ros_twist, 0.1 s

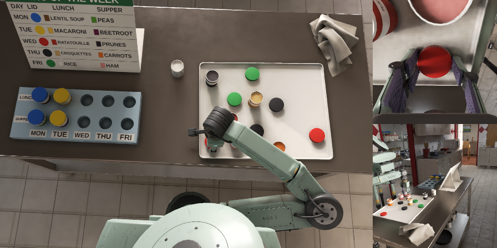R 486 -65 23, 0 0 -100, -100 -5 0, 52. Base. Camera 236 6 1129, 27 2 -96, 6 -100 -1

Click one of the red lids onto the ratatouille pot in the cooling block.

twist: {linear: {x: 0.000, y: 0.000, z: 0.125}, angular: {x: 0.00, y: 0.00, z: 0.00}}
gripper: {position: 0.040}
cmd_vel: {linear: {x: 0.000, y: 0.000}, angular: {z: 0.00}}
